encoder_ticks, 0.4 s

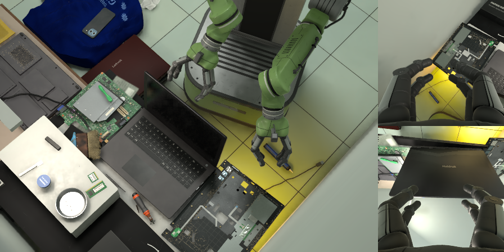R joints -35 -28 13 114 120 91 117, 413 -126 277, 61 -22 -76, 31 95 -3, 90, tips 18 -53 146, 18 53 147, -18 53 147, -18 -53 146. L joints -14 -26 48 69 133 75 -76, 536 188 250, 54 27 -80, 29 -95 -13, 34, tips 18 25 147, 18 -25 147, -18 -25 147, -18 25 147. Torso joints 519. Camera 1099 86 1671, -37 -11 -92, -35 94 3
1645,1730,2195,3350,3411,3079,3383,90,18,-53,146,18,53,147,-18,53,147,-18,-53,146,1893,1756,2592,2832,3562,2899,1178,34,18,25,147,18,-25,147,-18,-25,147,-18,25,147,519

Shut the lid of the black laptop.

1581,1792,2141,3248,3329,3000,3584,90,18,-53,146,18,53,146,-18,53,146,-18,-53,146,1954,1807,2456,2821,3618,2592,1420,34,18,25,147,18,-25,147,-18,-25,147,-18,25,147,519
